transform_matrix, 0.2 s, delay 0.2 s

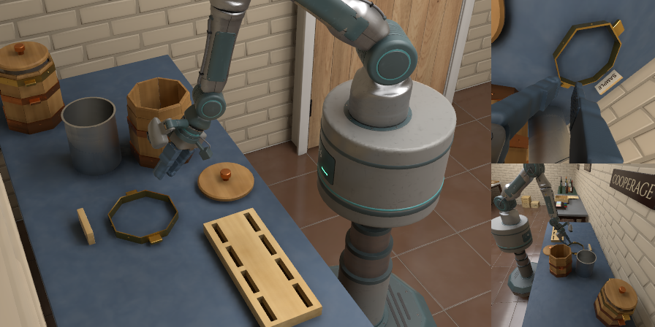R 601 -5 107, 55 2 -84, 67 60 45, 23. Base. Camera 594 1375 1247, -12 -77 -63, -99 16 -1
matrix: -0.506 0.667 0.548 0.601 0.803 0.595 0.017 -0.005 -0.315 0.449 -0.837 0.107; gripper: 0.023
base: 0.000 0.000 0.000

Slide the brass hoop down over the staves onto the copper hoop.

matrix: -0.690 0.653 0.311 0.640 0.695 0.718 0.033 0.061 -0.202 0.238 -0.950 0.095
